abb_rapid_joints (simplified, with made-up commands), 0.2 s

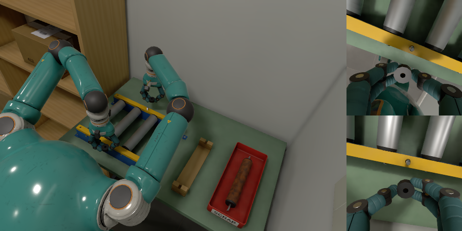R joints 135 32 -84 58 107 -94 -49, 599 9 105, 0 0 -100, -26 97 0, 18, tips 0 -18 144, 12 18 146, -12 18 146. L joints 141 45 -70 132 -64 84 49, 266 5 106, 1 -1 -100, 33 -94 1, 19, tips 0 18 144, 12 -17 146, -12 -19 146. Torso joints 333. Base. Camera -118 -433 861, 64 29 -71, 49 -87 9
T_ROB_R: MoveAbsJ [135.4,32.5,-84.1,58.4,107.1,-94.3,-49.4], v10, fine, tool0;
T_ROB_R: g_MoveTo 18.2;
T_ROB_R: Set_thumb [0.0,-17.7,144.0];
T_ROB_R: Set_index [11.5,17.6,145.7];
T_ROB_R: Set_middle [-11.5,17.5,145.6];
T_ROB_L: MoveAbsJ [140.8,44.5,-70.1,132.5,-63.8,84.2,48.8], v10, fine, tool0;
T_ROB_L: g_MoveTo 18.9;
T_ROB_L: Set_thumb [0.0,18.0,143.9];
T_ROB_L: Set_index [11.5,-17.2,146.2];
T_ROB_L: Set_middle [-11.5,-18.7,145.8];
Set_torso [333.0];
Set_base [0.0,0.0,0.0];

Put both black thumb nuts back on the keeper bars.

T_ROB_R: MoveAbsJ [135.5,33.2,-82.4,60.8,106.8,-95.9,-71.9], v80, fine, tool0;
T_ROB_R: g_MoveTo 3.6;
T_ROB_R: Set_thumb [0.0,6.8,132.2];
T_ROB_R: Set_index [11.5,-2.4,137.6];
T_ROB_R: Set_middle [-11.5,-2.5,137.6];
T_ROB_L: MoveAbsJ [144.9,46.4,-74.4,130.4,-61.9,81.9,70.9], v100, fine, tool0;
T_ROB_L: g_MoveTo 4.3;
T_ROB_L: Set_thumb [0.0,-6.7,132.0];
T_ROB_L: Set_index [11.5,3.5,137.9];
T_ROB_L: Set_middle [-11.5,1.6,137.9];
Set_torso [334.1];
